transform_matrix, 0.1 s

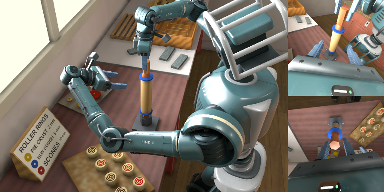R 411 -94 1195, 0 0 -100, -32 95 0, 43. L 485 -3 1146, -55 -72 -43, -79 61 1, 75. Base. Camera -38 861 1917, 33 -69 -65, -90 -43 0
right matrix: -0.947 -0.321 -0.002 0.411 -0.321 0.947 -0.005 -0.094 0.003 -0.004 -1.000 1.195; gripper: 0.043
left matrix: -0.251 -0.794 -0.553 0.485 -0.345 0.607 -0.716 -0.003 0.904 0.011 -0.427 1.146; gripper: 0.075
base: 0.000 0.000 0.000

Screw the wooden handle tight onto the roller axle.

right matrix: -0.947 -0.321 -0.002 0.411 -0.321 0.947 -0.005 -0.095 0.003 -0.004 -1.000 1.195; gripper: 0.014
